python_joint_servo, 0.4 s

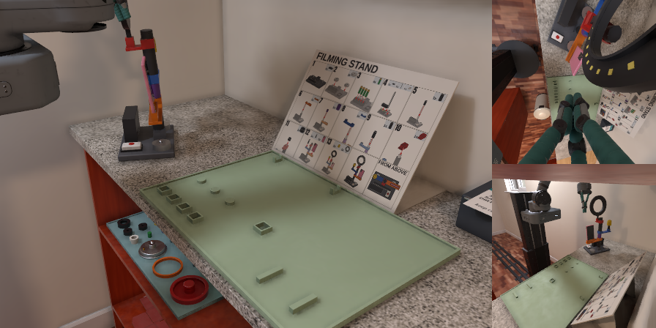R joints 20 -94 18 100 -44 85 104, 377 210 1260, 25 -23 -94, 73 68 3, 2. Torso joints 979. Camera -2 -810 1386, 52 74 -43, 82 -57 -1
arm.servo_j([0.343, -1.637, 0.318, 1.751, -0.760, 1.484, 1.820])
arm.gripper.move(0.002)
torso.move(0.979)

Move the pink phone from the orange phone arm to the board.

arm.servo_j([0.264, -1.813, 0.484, 1.824, -0.979, 1.471, 1.826])
arm.gripper.move(0.042)
torso.move(0.978)
